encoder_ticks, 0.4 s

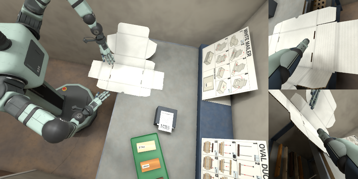R joints 106 31 -4 122 -61 19 -101, 418 -141 804, 28 31 -91, 59 69 42, 23, tips 47 87 63, 22 117 86, 4 129 85, -15 121 82. L joints 140 19 15 119 9 -12 -56, 432 173 890, -20 26 -95, -60 73 33, 23, tips 47 -87 62, 22 -118 85, 4 -129 85, -15 -122 81. Torso joints 698. Base. Camera 582 -441 1744, 6 38 -92, 100 -3 5
3257,2395,1999,3433,1351,2259,897,23,47,87,63,22,117,86,4,129,85,-15,121,82,3644,2260,2214,3402,2156,1916,1406,23,47,-87,62,22,-118,85,4,-129,85,-15,-122,81,698,0,0,2048

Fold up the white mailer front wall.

3253,2396,2000,3431,1350,2256,897,24,46,87,62,23,121,81,4,129,85,-15,121,82,3514,2192,2249,3142,2141,1795,1417,23,47,-88,62,22,-120,81,4,-129,86,-15,-121,82,698,0,0,2048
